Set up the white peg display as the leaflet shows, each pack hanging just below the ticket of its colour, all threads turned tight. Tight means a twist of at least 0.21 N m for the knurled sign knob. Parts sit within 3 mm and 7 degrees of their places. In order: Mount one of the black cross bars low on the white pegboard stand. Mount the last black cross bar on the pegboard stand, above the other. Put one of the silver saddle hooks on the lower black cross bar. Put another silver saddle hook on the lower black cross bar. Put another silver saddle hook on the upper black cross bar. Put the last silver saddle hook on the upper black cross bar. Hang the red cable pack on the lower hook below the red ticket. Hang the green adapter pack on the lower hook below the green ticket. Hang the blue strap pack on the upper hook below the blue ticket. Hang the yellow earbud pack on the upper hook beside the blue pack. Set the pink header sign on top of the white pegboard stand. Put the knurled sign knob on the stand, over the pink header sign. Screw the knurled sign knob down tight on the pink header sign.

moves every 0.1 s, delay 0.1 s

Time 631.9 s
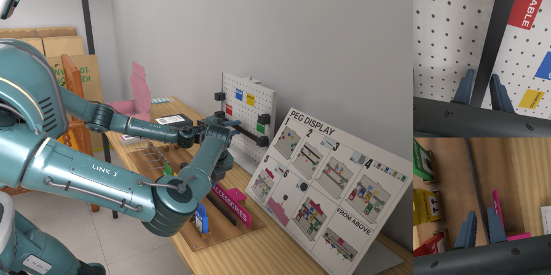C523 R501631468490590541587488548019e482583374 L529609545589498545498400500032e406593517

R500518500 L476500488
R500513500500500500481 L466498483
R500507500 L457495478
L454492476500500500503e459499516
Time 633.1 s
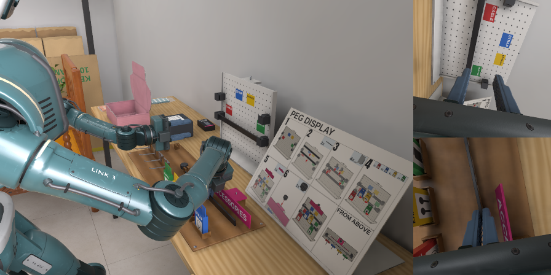C523 R501637468489590542587489548004e481585375 L480599516589500545499400501038e365591529

L473491484
L483494490500500500503
L492497496
hold
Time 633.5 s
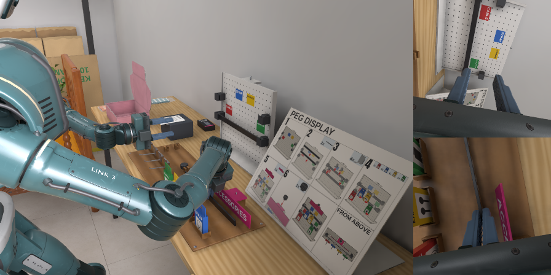C523 R501637468489590542587489548004e481585375 L470596510589500545500400501038e361588530

hold
L500500500
hold
hold
R500494500
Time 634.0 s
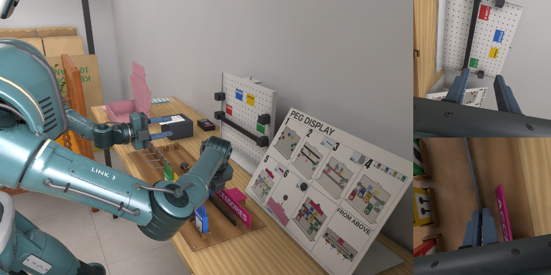C523 R501637468489590542587489548004e481585375 L469596510589500545499400501041e361588530

R500486500 L500500499
R501475500 L500500495
R501466500 L501500489
R499456502 L501501478
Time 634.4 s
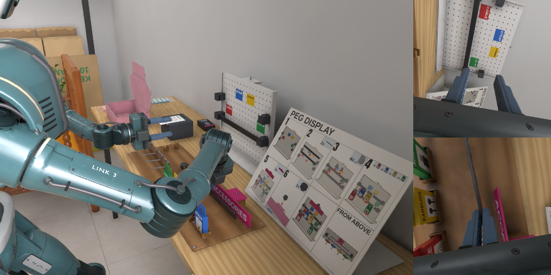C523 R501628468489590541587488548004e483581374 L470596508589500545500400501041e362590529

R496450506499501501500 L502501467
R489450513498501503500 L502501458500500501500
R483454520497501505500 L502501454e521532471
R481460523497502506500 L502501456e521528471
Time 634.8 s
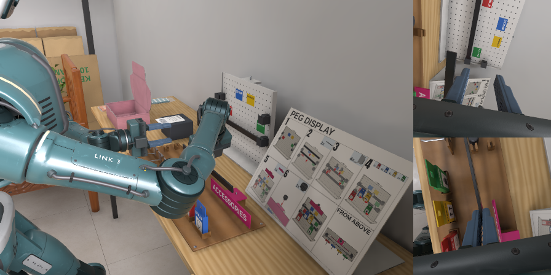C523 R496606474485591539588494547004e486572379 L471596489589501545500400501041e368601519

R482465522497502505500 L502500461e518523472
R486475517498501504500 L502500472
R491484511 L501501483
R496493505500501501500 L500501493
